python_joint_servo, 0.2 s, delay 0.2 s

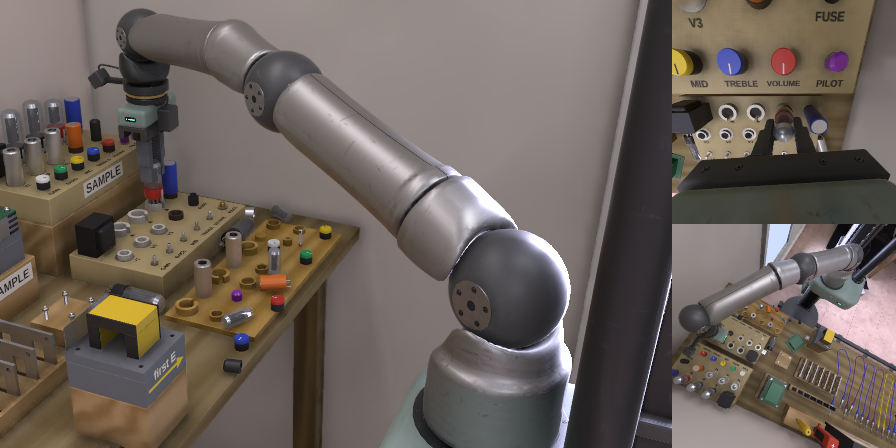R joints 29 69 0 28 0 83 -34, 676 -356 108, 0 0 -100, 9 -100 0, 26. Torso joints 484. Camera -54 745 660, 31 -84 -44, -93 -36 3
arm.servo_j([0.510, 1.200, 0.001, 0.490, -0.003, 1.455, -0.595])
arm.gripper.move(0.026)
torso.move(0.484)

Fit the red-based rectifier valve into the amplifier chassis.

arm.servo_j([0.509, 1.230, 0.001, 0.503, -0.003, 1.413, -0.595])
arm.gripper.move(0.000)
